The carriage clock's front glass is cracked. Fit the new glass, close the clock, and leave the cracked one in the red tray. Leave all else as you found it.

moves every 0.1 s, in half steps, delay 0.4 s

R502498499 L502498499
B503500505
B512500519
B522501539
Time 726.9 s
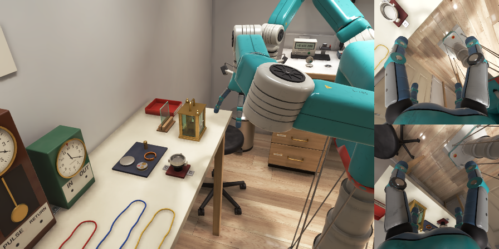C531 R573606489501600500474500403126t500427623i572500623m500572623r428500623e618514530 L537594423500600500526500596126t500573623i573500623m500427623r427500623e537548351

B530502554
R494498497 L494500497 B534502561
B534504560
B531506546
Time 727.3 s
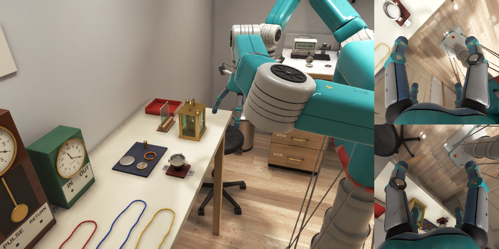C531 R568606487500600500477500403126t500427623i572500623m500572623r428500623e613514530 L535594421500600500523500597126t500573623i573500623m500427623r427500623e535548349

B524508523
R503498501 B513509499
hold
L514492506
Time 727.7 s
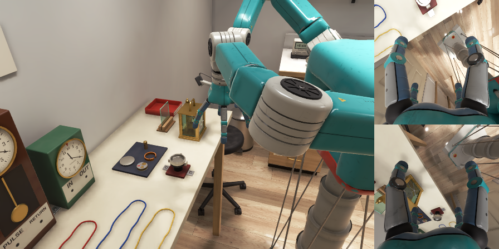C531 R538606475501600500498500400126t500427623i572500623m500572623r428500623e577513527 L520594403500600500502500600126t500573623i573500623m500427623r427500623e536548334

hold
hold
hold
hold
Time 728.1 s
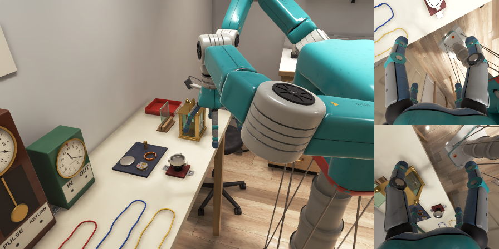C531 R533606474501600500500500400126t500427623i572500623m500572623r428500623e565514525 L516594402500600500501500600126t500573623i573500623m500427623r427500623e533548331

hold
hold
hold
B500500500
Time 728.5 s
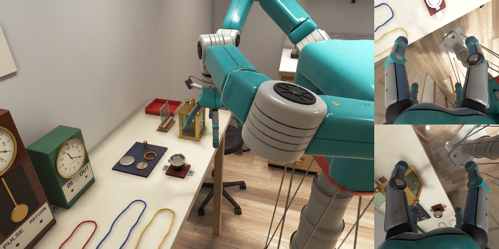C531 R533606474501600500500500400126t500427623i572500623m500572623r428500623e566514525 L515594401500600500501500600126t500573623i573500623m500427623r427500623e533548331

E490496
E467485
E440474
L496500501 E426468
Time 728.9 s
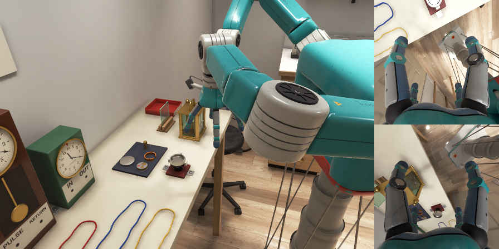C531 R533606473501600500500500400126t500427623i572500623m500572623r428500623e566514525 L516594401500600500501500600126t500573623i573500623m500427623r427500623e534548331

E434471
hold
hold
R501498502
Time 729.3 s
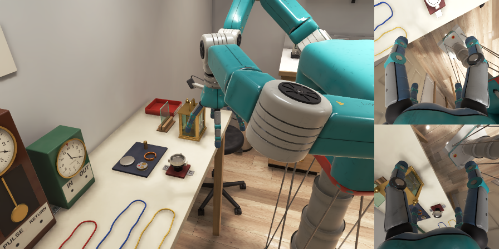C531 R533606473501600500500500400126t500427623i572500623m500572623r428500623e566514525 L516594401500600500501500600126t500573623i573500623m500427623r427500623e534548331

hold
hold
hold
hold
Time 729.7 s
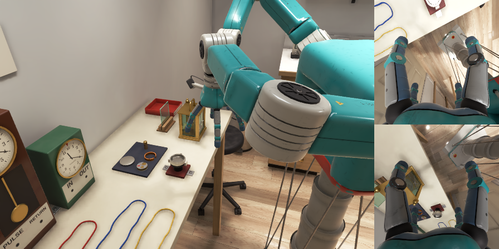C531 R533606473501600500500500400126t500427623i572500623m500572623r428500623e566514525 L516594401500600500501500600126t500573623i573500623m500427623r427500623e534548331

R494496499500504500500t500507500i494500500m500494500r506500500 L506498488500498500500
R486496498500506500500t500512500i488500500m500488500r512500500 L512498476500496500500
R483496498500506500500t500511500i489500500m500489500r511500500 L518496461500494500500
R483496498500508500500t500509499i490500499m500490499r510500499 L522496447500492500500
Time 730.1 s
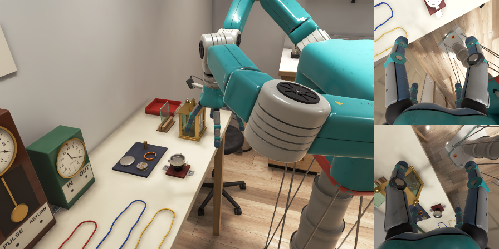C531 R533606474501600500500500400126t500427623i572500623m500572623r428500623e566514525 L516594401500600500501500600126t500573623i573500623m500427623r427500623e534548331

R484496499500508500500t500506500i490500500m500490500r510500500 L528498438500490500500
R483496498500506500500t500505500i489500500m500489500r511500500 L532498430500488500500
R482498499501508502500t500505500i488500500m500488500r512500500 L534498423500486500500
R477498500500510503500t500506500i489500500m500489500r511500500 L534496420500486500500
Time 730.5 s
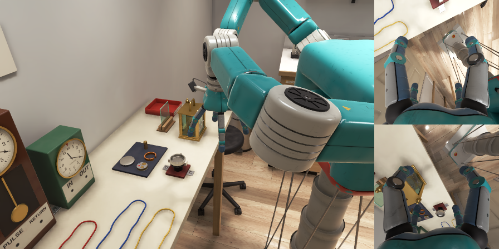C531 R530606473501600500496500400109t500439623i561500624m500561624r439500624e565514525 L518594395500600500497500600126t500573623i573500623m500427623r427500623e535548326

R474500500498512501500t500507500i489500500m500489500r511500500 L534498420500486500500
R469500499500514500500t500508500i488500500m500488500r512500500 L534498423500486500500
R466500499500514500500t500509500i488500500m500488500r512500500 L534498423499486498500
R466500499500514500500t500509500i488500500m500488500r512500500 L533496421499488498500
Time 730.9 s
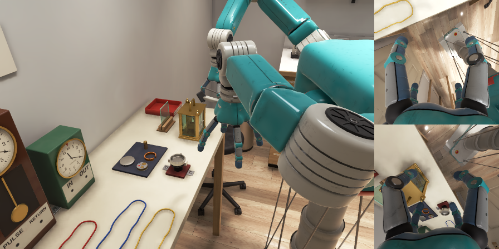C531 R526606473501600501491501400092t500445623i550500623m500550623r450500623e563514523 L524594381500600500489500599126t500573623i573500623m500427623r427500623e541548311

R469502499500514500500t500511500i487500500m500487500r513500500 L533496421500488500500
R470500501500514503500t500512500i487500500m500487500r513500500 L535498422500486500500
R473500501500512503500t500512500i487500500m500487500r513500500 L535498422500486500500e585486446
R477500500500510500500t500513500i494500500m500494500r506500500 L534498423499486498500
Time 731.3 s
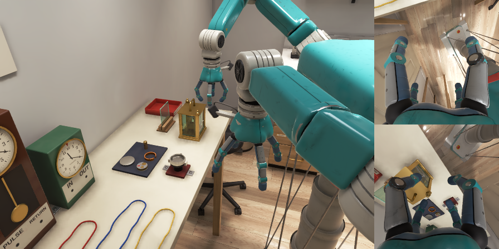C531 R518607473501600500479500402066t500456623i535500624m500535624r465500624e560516521 L532594362500600500477500597126t500573623i573500623m500427623r427500623e552548295

R482500499500508500500t500513499i495500499m500495499r505500499 L528496432500488500500
R484500499500506500500t500506499i493500498m500493498r507500498 L524496443500490500500
R484500499500506500500t500513494i477500488m500477488r523500488 L520498454
R486500501500506500500t500503500i498500499m500498499r502500499 L516498465499494498500
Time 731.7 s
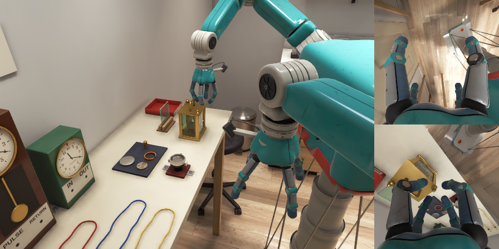C531 R512607473500600500470500405038t500470623i521500624m500521624r479500624e557517518 L539594345500600500468500595126t500573623i573500623m500427623r427500623e569546281

R484498499498506501500t500512495i486500492m500486492r514500492 L510496477
R486498498498506501500t500497503i510500505m500509505r490500505 L506498488
R492498499t500502499i498500499m500498499r502500499
Rt500495503i510500504m500509504r490500504 L502498499
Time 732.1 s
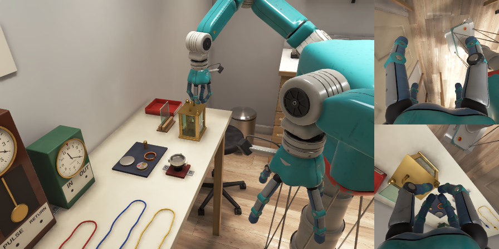C531 R508608473501600500465500406011t500484620i508500619m500508619r492500619e554519516 L543594333500600500462500592126t500573623i573500623m500427623r427500623e585545274

Ri507500503r493500503
Rt500497502i507500503r493500503
hold
R501498502
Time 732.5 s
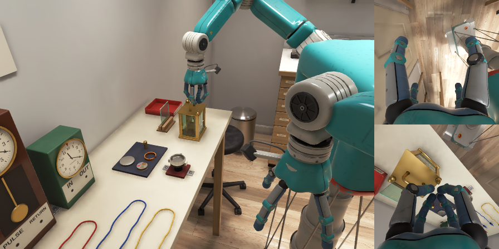C531 R505608473500600499462500407011t500486621i510500620m500510620r490500620e553520515 L544594330501600500460500592126t500573623i573500623m500427623r427500623e589544273

L501496502
R504496502 L503494500
hold
hold
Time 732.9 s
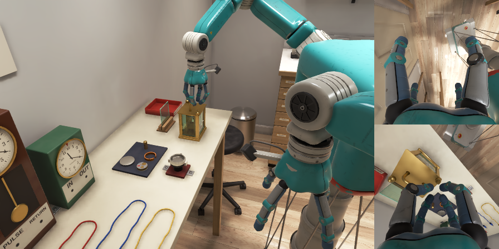C531 R505608473500600499462499407021t500483623i517500623m500517623r483500623e553520515 L544594330501600500460500592126t500573623i573500623m500427623r427500623e589544273

hold
R503516498502514499500
R506536495502524499500
R506540495501520502500
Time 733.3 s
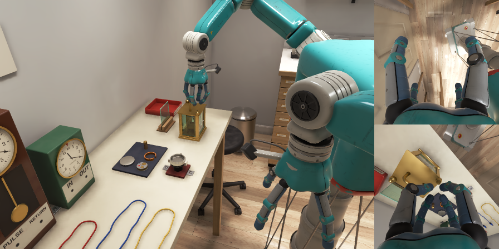C531 R506608473500600499462499407021t500483623i517500623m500517623r483500623e553519516 L544594330501600500460500592126t500573623i573500623m500427623r427500623e589544273

R506530498501512502500
R504522499500506500500
R503514500
R500506500
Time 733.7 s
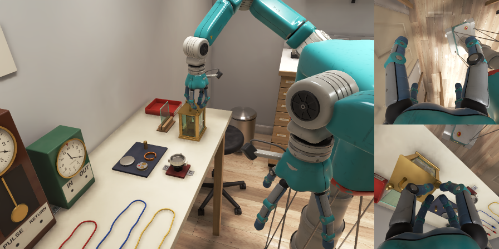C531 R506613472501600500452501412021t500483623i517500623m500517623r483500623e552520514 L544594330501600500460500592126t500573623i573500623m500427623r427500623e589544273

hold
hold
hold
hold
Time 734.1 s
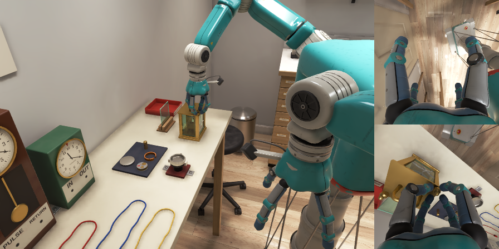C531 R507618472500600500449500414021t500483623i517500623m500517623r483500623e550522513 L544594330501600500460500592126t500573623i573500623m500427623r427500623e589544273

hold
hold
R502496499
hold
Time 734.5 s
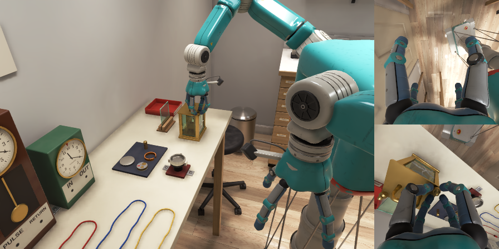C531 R507618472500600500449500414021t500483623i517500623m500517623r483500623e550522513 L544594330501600500460500592126t500573623i573500623m500427623r427500623e589544273

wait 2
Rt500505500i495500500m500495500r505500500
R503498500500498500500
R503498500500496500500t500505500i495500500m500495500r505500500
R503498500500496500500t500505500i495500500m500495500r505500500
R500498500500494500500t500505500i495500500m500495500r505500500
R500498500500482500500t500505500i495500500m500497500r501500500
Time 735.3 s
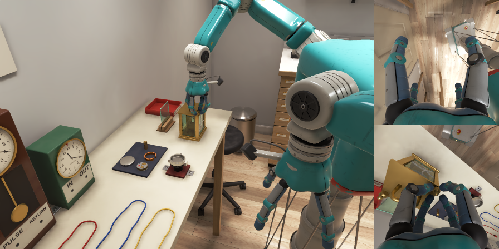C531 R506618472500600500449500414020t500483623i517500623m500516623r483500623e550522512 L544594330501600500460500592126t500573623i573500623m500427623r427500623e589544273

R503498500500444500500t500504498i494500497m500494497r506500497
R503500500500404500500t500506496i491500495m500490495r510500495
R501500502500384500500t500508495i490500494m500488494r513500494
R501500502501380502500t500509496i489500495m500488494r513500494
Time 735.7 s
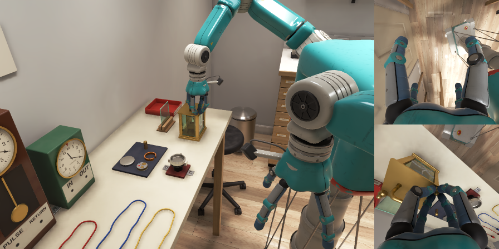C531 R507618472500600500452500412009t500489624i511500624m500511624r488500624e550522513 L544594330501600500460500592126t500573623i573500623m500427623r427500623e589544273

R501500502501380502500t500510495i488500494m500487493r513500493e497518515
R501500502502380499500i487500493m500486493r514500493
R501500502502380499500t500511494i486500492m500485492r516500492
R501500502500382500500t500512493i484500491m500484491r517500490
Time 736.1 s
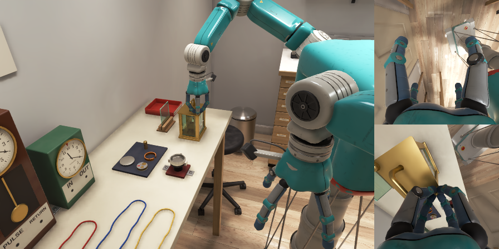C531 R507618472500600500511500401006t500490623i509500623m500510623r490500623e549526517 L544594330501600500460500592126t500573623i573500623m500427623r427500623e589544273

R503500500501382502500t500513493i483500490m500483490r518500490
R503500500501380502500t500514492i482500489m500481489r519500488
R503500500500380500500t500515491i481500488m500480488r520500487e499514508
R503500500502380499500i480500486m500479486r521500486
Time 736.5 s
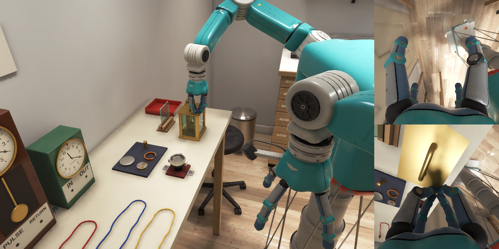C531 R507617472500600500585500447005t500491623i509500623m500509623r490500623e549530521 L544594330501600500460500592126t500573623i573500623m500427623r427500623e589544273

R503500500503380500500t500516490i478500486m500478486r522500486
R504500502500380500500t500517489i477500484m500477484r523500484
R504500502500380500500t500518488i476500483m500476483r524500483
R504502502500382500500i475500482m500475482r525500482e498516507
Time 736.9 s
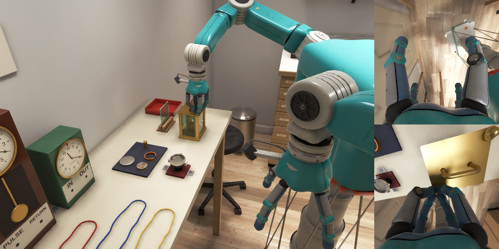C531 R506617472500600500595500533005t500491623i509500623m500509623r491500623e549534524 L544594330501600500460500592126t500573623i573500623m500427623r427500623e589544273

R504502502502382499500t500519487i474500481m500474481r526500481
R504500502502380499500t500520487i473500480m500473480r527500480
R502500503500380500500t500520486i472499479m500472479r528499479e499512506
R502500503500380500500t500521485i471499477m500471477r529499477
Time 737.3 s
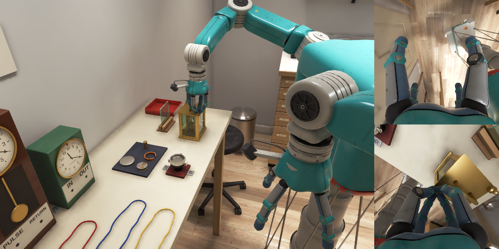C531 R506617472500600500544500590005t500491623i509500623m500509623r491500623e548538526 L544594330501600500460500592126t500573623i573500623m500427623r427500623e589544273

R502500503500380500500t500522484i470499476m500470476r530499476
R502502503502382499500
R502502503502382499500e499512506
R502502503502380499500
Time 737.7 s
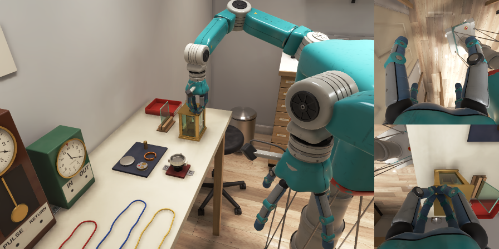C531 R506617472500600500447500585004t500491623i509500623m500509623r491500623e548541527 L544594330501600500460500592126t500573623i573500623m500427623r427500623e589544273

R502502503502380499500
R502502503502388499500e500508503 L501498502
R502502503502430499500
hold
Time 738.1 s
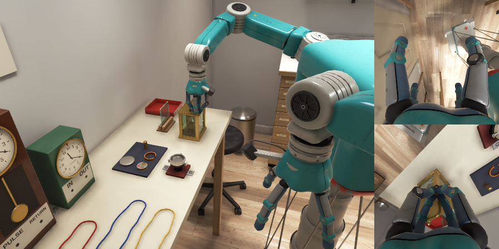C531 R506617471500600500401500513004t500492623i509500623m500509623r491500623e548544528 L544594330501600500460500592126t500573623i573500623m500427623r427500623e589544273

R502502503500496500500
hold
hold
R502500503502506499500t500517489i476500483m500476483r524500483
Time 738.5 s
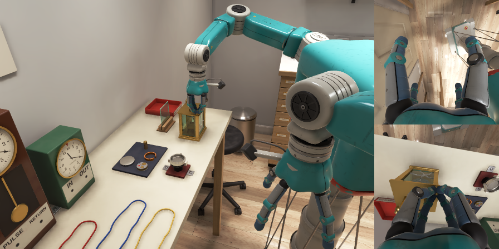C531 R506617471500600500419500442004t500492623i509500623m500509623r491500623e548546529 L545594330501600500460500592126t500573623i573500623m500427623r427500623e589544273

R502496503502518499500t500506497i491500495m500491495r509500495
R502492503502556499500t500499500i501500500m500501500r499500500
R502488503500596500500t500498500i502500500m500502500r498500500
R501490502500618500500t500496500i503500500m500502500r496500500e503484498
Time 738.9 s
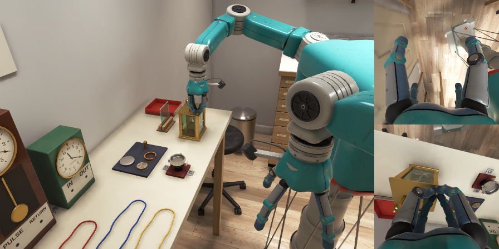C531 R506617471499600500420499440004t500492623i509500623m500509623r491500623e548546529 L544594330501600500460500592126t500573623i573500623m500427623r427500623e589544273

R501494502500622500500t500496500i503500499m500503499r496500500e501480492
R502496499500620500500
R502498499498618501500t500499500m500502500r498500500
R502498499498618501500
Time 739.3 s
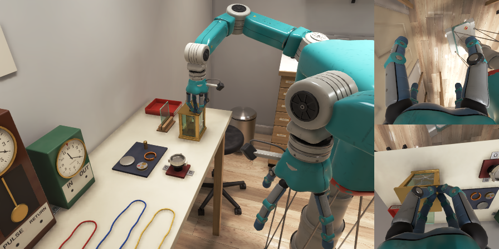C531 R507616472500600500403500475008t500490623i511500624m500511624r490500623e548545529 L544594330501600500460500592126t500573623i573500623m500427623r427500623e589544273

R503496500500620500500t500499500e502482493
R502496499500620500500
R500496497498620501500
R501498502498618501500
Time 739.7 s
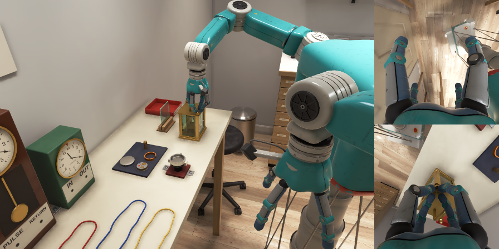C531 R507616472500600500420500561014t500487623i513500623m500514623r486500623e548542528 L544594330501600500460500592126t500573623i573500623m500427623r427500623e589544273

R501498502500618500500e502484493
R503498500500620500500
R502496499500620500500e501480489
R502498499498620501500
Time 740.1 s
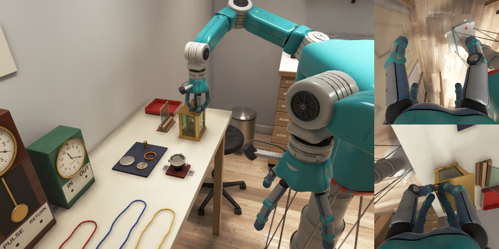C531 R507616472500600500498500600015t500486623i514500623m500514623r486500623e549539526 L544594330501600500460500592126t500573623i573500623m500427623r427500623e589544273

R500498500498620501500
R502498499499618498500e502482486
R502496499499618498500
R502496499500620500500
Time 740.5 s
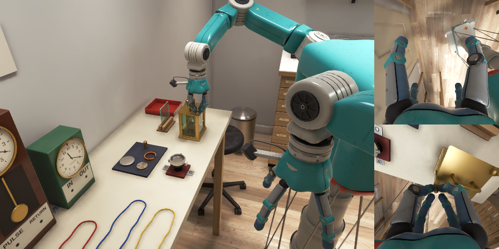C531 R507616472500600500576500565015t500486623i514500623m500514623r486500623e549535525 L544594330501600500460500592126t500573623i573500623m500427623r427500623e589544273

R503498500500620500500
R501498502500618500500e502476480
R502498499500618500500
R502498499500620500500
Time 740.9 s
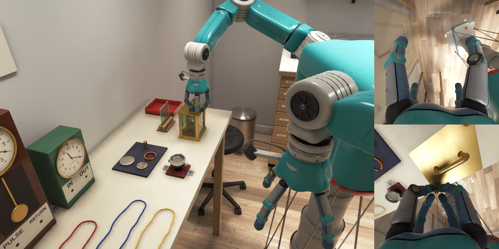C531 R507616472500600500598500481015t500486623i514500623m500514623r486500623e549531522 L544594330501600500460500592126t500573623i573500623m500427623r427500623e589544273

R503502500500620500500
R500504500498618501500
R500506500498610501500
R502504499500570500500
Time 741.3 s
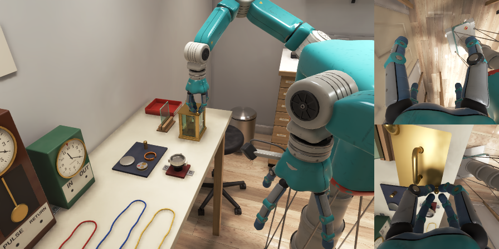C531 R507616472500600500547500412015t500486623i514500623m500514623r486500623e550526518 L544594330501600500460500592126t500573623i573500623m500427623r427500623e589544273

R503500500500526500500
hold
hold
R502496499500496500500t500504500i496500500m500495500r505500500
